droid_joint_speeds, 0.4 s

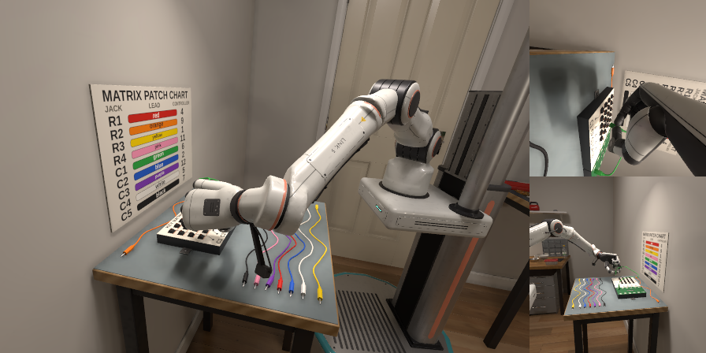R joints -45 62 58 137 -90 -104, 713 310 82, 9 -84 -53, 100 10 2, 0, tips 24 50 155, 27 72 158, 9 65 88, -14 62 79, -31 60 72. Torso joints 516. Base. Camera 587 861 413, 0 -94 -34, -100 -3 9

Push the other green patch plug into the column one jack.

[-0.02, 0.03, 0.14, -0.25, 0.15, -0.16, 1.00, 0.000, 0.000, 0.000, 0.000, 0.000, 0.000, 0.000, 0.000, 0.000, 0.000, 0.000, 0.000, 0.000, 0.000, 0.000, 0.000, 0.000, 0.000, 0.000]
